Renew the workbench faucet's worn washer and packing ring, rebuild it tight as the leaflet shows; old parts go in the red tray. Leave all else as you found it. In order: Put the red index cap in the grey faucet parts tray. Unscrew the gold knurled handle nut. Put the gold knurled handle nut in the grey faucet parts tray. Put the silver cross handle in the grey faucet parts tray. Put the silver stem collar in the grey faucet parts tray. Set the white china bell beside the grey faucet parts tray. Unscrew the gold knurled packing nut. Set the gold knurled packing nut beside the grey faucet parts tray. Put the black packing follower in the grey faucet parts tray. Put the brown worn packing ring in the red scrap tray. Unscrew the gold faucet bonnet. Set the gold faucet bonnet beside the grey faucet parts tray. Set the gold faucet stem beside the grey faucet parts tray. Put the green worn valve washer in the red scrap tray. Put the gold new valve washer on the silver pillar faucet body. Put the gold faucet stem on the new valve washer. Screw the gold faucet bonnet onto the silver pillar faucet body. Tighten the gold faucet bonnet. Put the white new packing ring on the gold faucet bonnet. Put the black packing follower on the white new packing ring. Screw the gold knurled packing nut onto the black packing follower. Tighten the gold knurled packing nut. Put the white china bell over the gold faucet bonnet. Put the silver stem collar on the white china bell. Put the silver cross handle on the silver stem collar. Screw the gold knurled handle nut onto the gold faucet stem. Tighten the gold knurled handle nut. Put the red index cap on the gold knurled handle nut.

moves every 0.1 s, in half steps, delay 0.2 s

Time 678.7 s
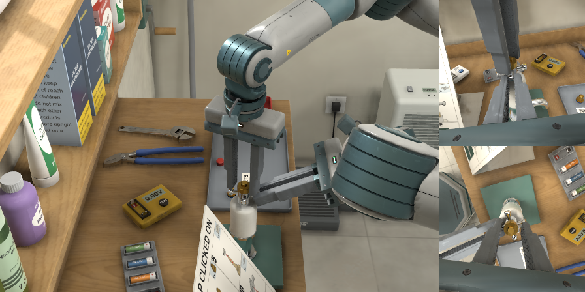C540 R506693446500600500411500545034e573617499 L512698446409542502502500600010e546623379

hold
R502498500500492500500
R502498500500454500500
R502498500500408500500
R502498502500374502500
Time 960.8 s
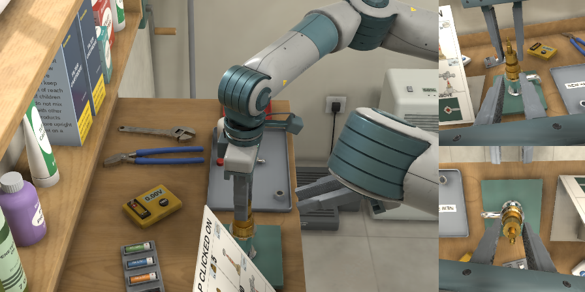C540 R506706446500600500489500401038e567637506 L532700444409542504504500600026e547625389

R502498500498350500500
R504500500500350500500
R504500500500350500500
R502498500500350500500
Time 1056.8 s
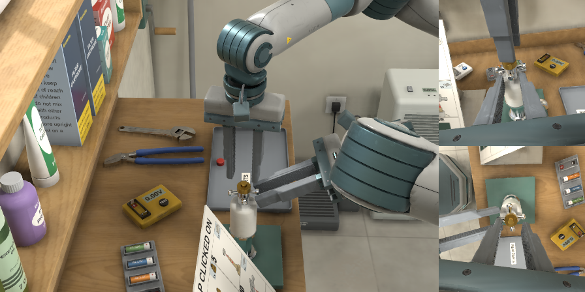C540 R506686448500600500401500516034e573618502 L513697446410543497497500600026e546624382

R491514584500354500500 L575512494e501506518
R491520582500356500500 L573512494
R491526582500358500500 L567510493500502500500e503504536
R489528581500358500500 L550508496e507496537
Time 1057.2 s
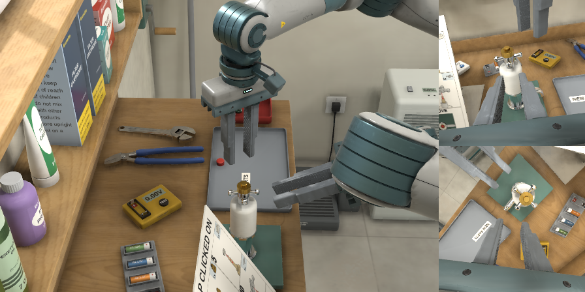C540 R504685461500600500419500441031e573622511 L523698446409542503504500600026e547623384

R489532581500358500500e496554552 L532504497
R490534577500358500500
R492538578500358500500
R492540576500358500500
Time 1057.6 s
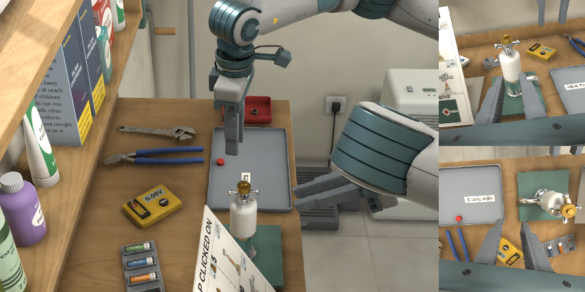C540 R502690474500600500485500401031e573628521 L531700445409542504505500600026e548623390

R492540574500358500500
R492542574500358500500
R490544571500358500500
R490546571500358500500 L502498498
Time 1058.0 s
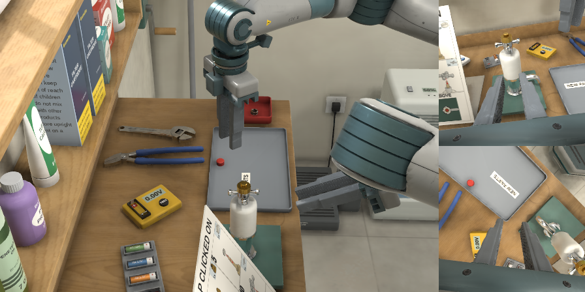C540 R501696486500600500559500419031e574636529 L532700445409542504504500600026e548623390

R490548569500358500500
R493550568500358500500
R493552566500358502500
R493554564500360500500
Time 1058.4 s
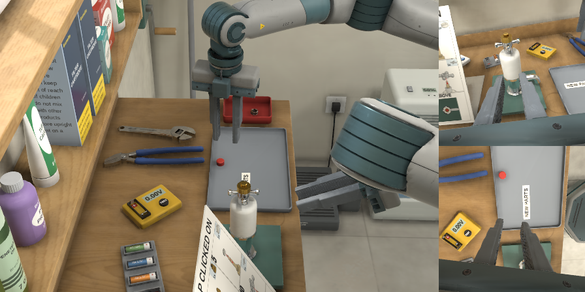C540 R499704497500600500599500484031e575642535 L532700445409542504504500600026e548623390

R493556562502362500500
R493558558502362500500
R494562556500362500500
R496568550500372500500
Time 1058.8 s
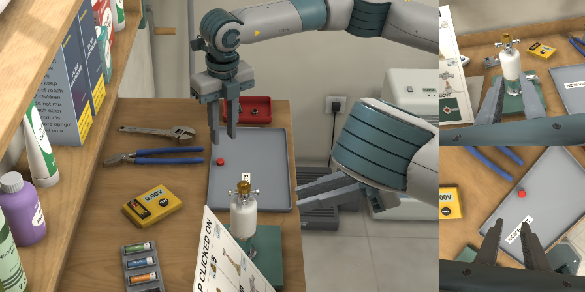C540 R497712508500600500582500557031e576649540 L532700445409542504504500600026e548623390

R496574546500388500500
R497572536500424502500
R498564524500458502500
R501544510
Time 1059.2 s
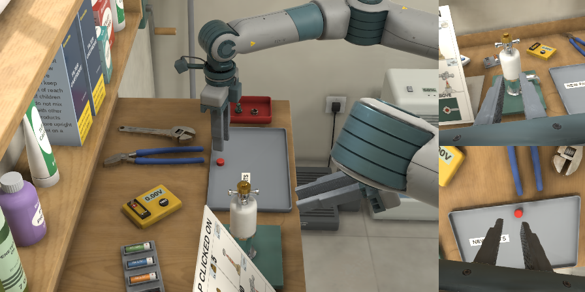C540 R496723517501600500525500597031e577656543 L532700445409542504504500600026e548623390

R502524504
hold
R502500498
hold
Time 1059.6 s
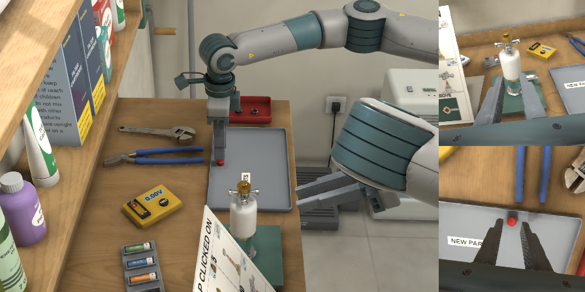C540 R496732520500600500507500600031e578661544 L532700445409542504504500600026e548623390

hold
hold
hold
R502496494 L502498496
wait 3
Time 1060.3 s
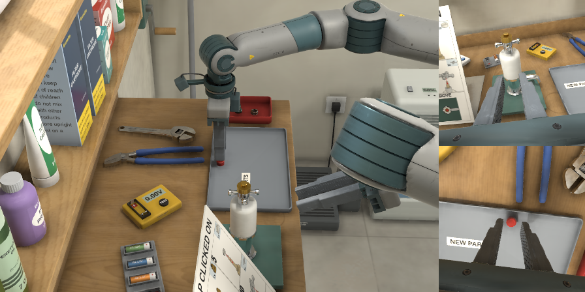C540 R496732520500600500507500600031e578661544 L532700445409542504504500600026e548623390

hold
R500510498
R500524498
R502536498
R502538498
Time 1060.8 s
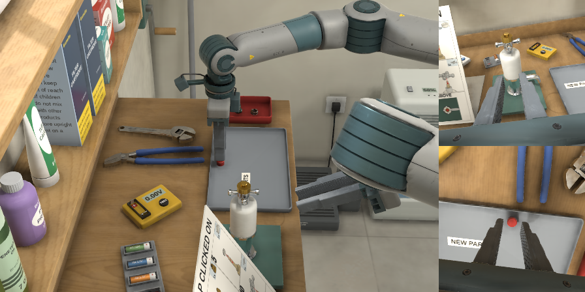C540 R495732519500600500507500600031e578661544 L532700445409542504504500600026e548623390

R502530498
R502518498
hold
hold
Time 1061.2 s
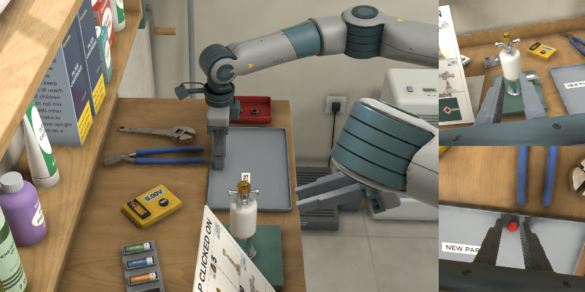C540 R495738519500600500507500600031e577664543 L532700445409542504504500600026e548623390

hold
R502498500500498500469
hold
R502498498
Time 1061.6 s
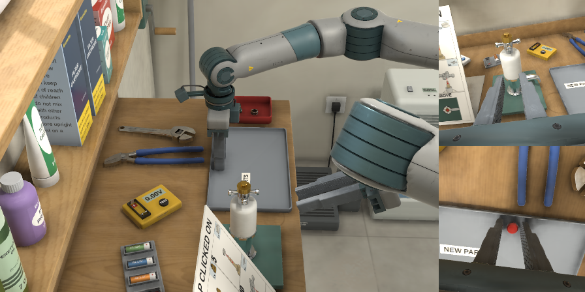C540 R495740519500600500507500600031e577665543 L532700445409542504504500600026e548623390

hold
hold
hold
R502472498
R502444494
